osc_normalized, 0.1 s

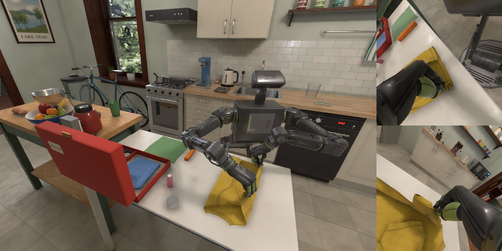R 561 -211 904, 11 24 -97, 45 85 26, 0, tips 16 43 125, 22 55 127, 4 50 126, -12 47 122, -28 49 109. L 303 -54 844, 9 21 -97, 48 85 22, 0, tips 15 -38 125, 21 -50 126, 5 -48 125, -13 -47 122, -28 -49 109. Base. Camera 1073 -468 1469, -89 0 -45, 0 100 1

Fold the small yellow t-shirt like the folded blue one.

[-0.017, -0.034, -0.009, 0.031, -0.001, -0.013, 0.99, 0.000, 0.000, 0.000, 0.000, 0.000, 0.000, 0.000, 0.000, 0.000, 0.000, 0.000, 0.000, 0.000, 0.000, 0.000, -0.002, -0.009, -0.010, 0.017, -0.006, -0.002, 1.00, 0.000, 0.000, 0.000, 0.000, 0.000, 0.000, 0.000, 0.000, 0.000, 0.000, 0.000, 0.000, 0.000, 0.000, 0.000, 0.000, 0.000, 0.000]
